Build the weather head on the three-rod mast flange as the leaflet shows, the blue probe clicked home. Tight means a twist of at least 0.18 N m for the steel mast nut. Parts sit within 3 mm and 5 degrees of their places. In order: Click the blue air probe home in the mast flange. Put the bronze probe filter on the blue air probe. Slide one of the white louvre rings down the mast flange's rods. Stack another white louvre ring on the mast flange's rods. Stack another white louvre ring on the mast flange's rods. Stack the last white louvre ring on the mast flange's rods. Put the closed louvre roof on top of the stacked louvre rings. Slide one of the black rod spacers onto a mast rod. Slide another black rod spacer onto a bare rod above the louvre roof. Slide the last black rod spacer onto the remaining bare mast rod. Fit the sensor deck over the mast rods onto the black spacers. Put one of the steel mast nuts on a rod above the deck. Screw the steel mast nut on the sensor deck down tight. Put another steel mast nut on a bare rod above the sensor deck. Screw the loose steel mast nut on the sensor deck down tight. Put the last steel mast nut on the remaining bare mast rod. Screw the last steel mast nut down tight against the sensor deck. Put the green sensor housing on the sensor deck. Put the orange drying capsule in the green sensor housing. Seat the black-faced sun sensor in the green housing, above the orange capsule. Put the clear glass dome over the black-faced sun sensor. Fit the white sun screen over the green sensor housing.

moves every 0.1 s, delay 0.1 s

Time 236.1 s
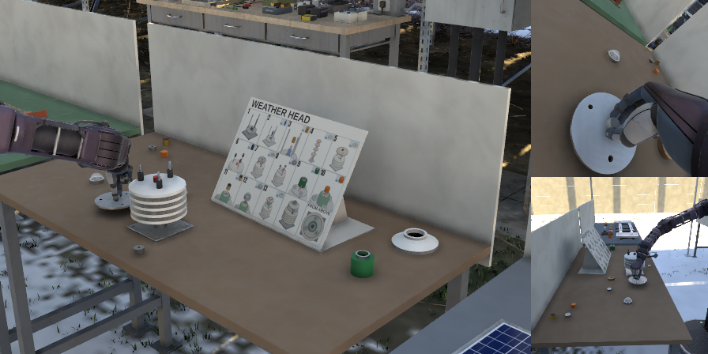C521 R400688698500600503489497599013t513525604i520551605m504549605r492534548l482533544e413625611

R499483500
R499467500
R498454499i499491497r499501499l500501499e515476499
R499447498e516470498
R502445496
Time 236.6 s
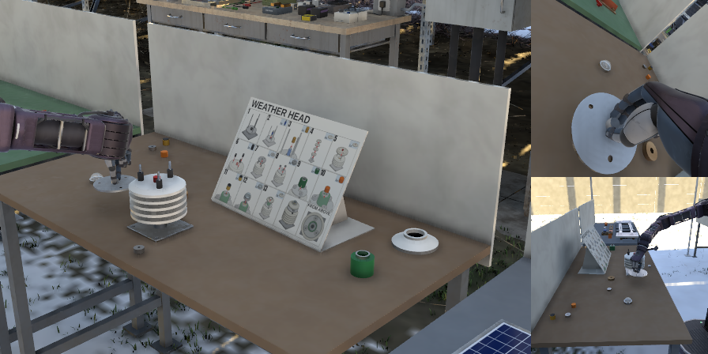C521 R400673698500600504489496599013t513525604i520551605m504549605r492535548l482535543e417619610

R507448492499501500500
R517455483499505500500
R527464474500509500500
R534475467500510500500
R536484464500511499500e523489465
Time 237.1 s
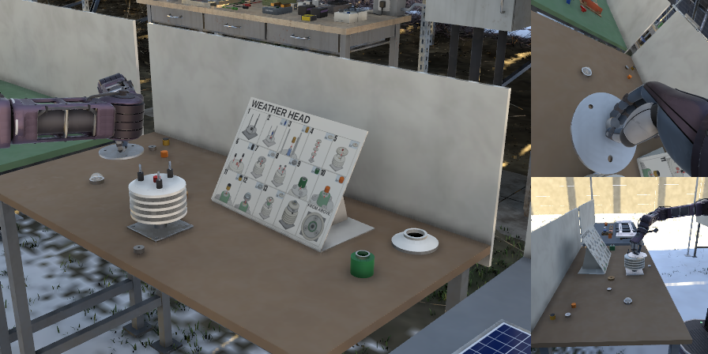C521 R409650690500600503498497600013t513525605i520550605m504549605r491535547l482535543e427606602

R537487463500511499500e521489463
R536488464499510500500t500514496i499492497r500501500
R535488466499510500500
R531492470500510499500
R519506481500506499500
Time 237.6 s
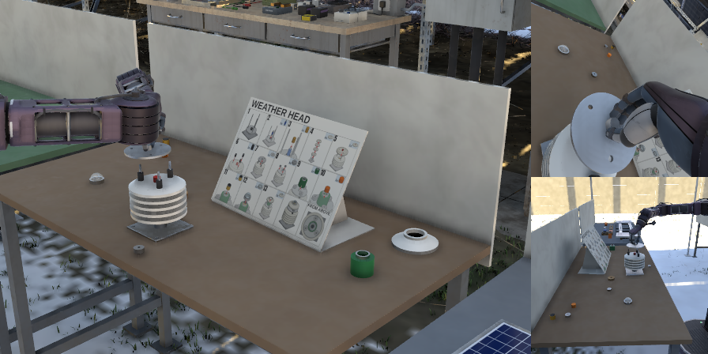C521 R429644671502600503517497599012t513524605i521550605m504549605r491536547l482535543e438601583

R506519492
R500516499
hold
hold
hold
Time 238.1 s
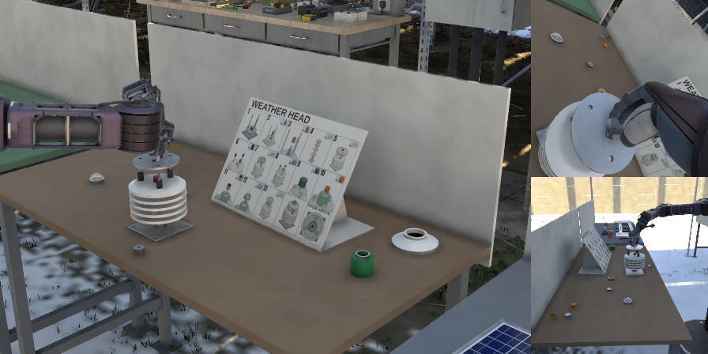C521 R433649668502600503520497598012t513524605i521550605m504549605r491536547l482535543e439603578

hold
R498502499500499501500
R498506499
R498509499500499501500
R498508499
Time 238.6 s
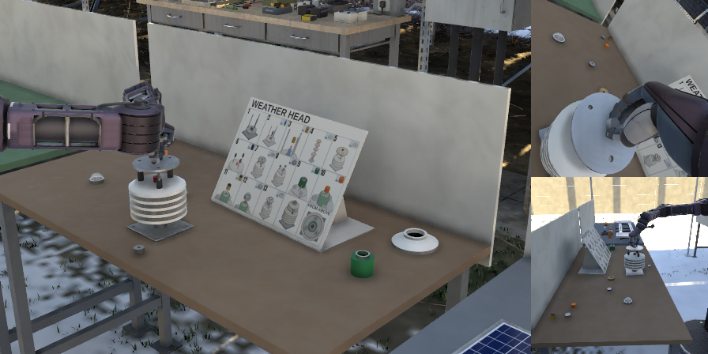C521 R433651668501600503519497598012t513524605i521550605m504549605r491536547l482535543e439604577

R498504500
hold
hold
R498499499
R499500499
R499503499
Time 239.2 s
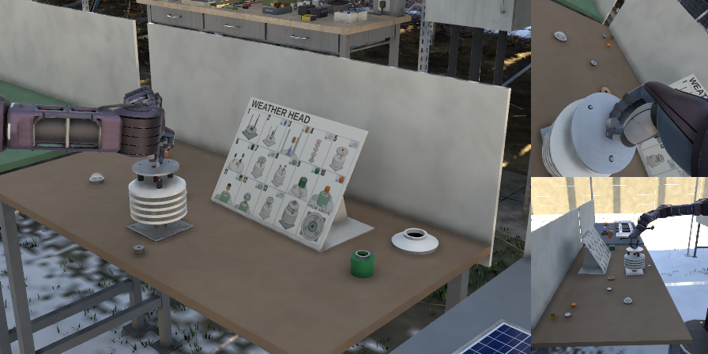C521 R433653668501600503519497598012t513524605i521550605m504549605r491536547l482535543e439605577

R499506500
R498508500
R498508500
R499505500
hold
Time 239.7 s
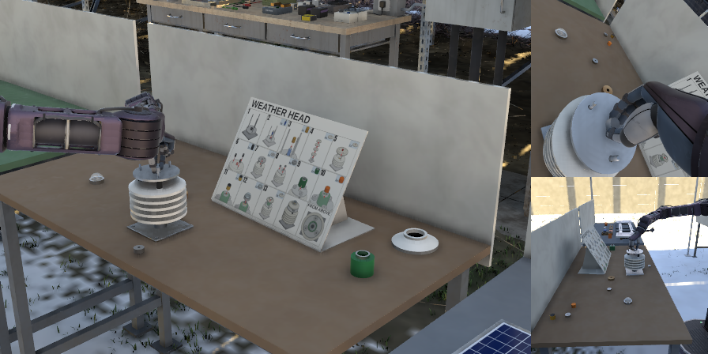C521 R433657668501600503519497598012t513524605i521550605m504549605r491536547l482535543e439607578

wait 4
R498500499t501511497i498494498m500495497
Rt500504499i499498499m500498499
Rt500499500i500501500m500501500
Rt500497500i501503500m500503500
R499499500t500495500i501505500m500505500
